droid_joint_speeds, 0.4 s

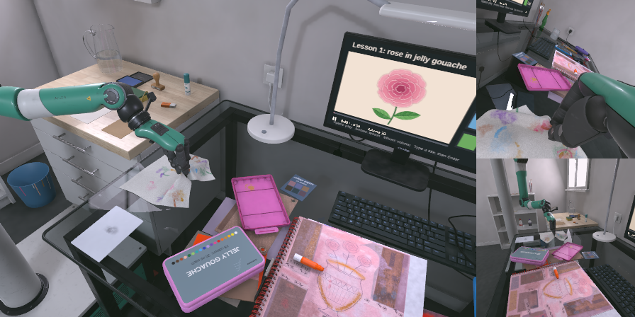R joints 58 -12 109 -27 -55 41, 285 -439 801, 6 -20 -98, -2 -98 20, 0, tips 21 50 154, 25 67 156, 9 55 79. Camera -233 -931 1411, 67 39 -63, 52 -85 2

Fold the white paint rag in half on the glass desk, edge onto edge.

[-0.38, -0.46, 0.07, -1.00, 0.54, 1.13, 1.00, 0.000, 0.000, 0.000, 0.001, 0.000, 0.003, 0.000, 0.003, -0.001]
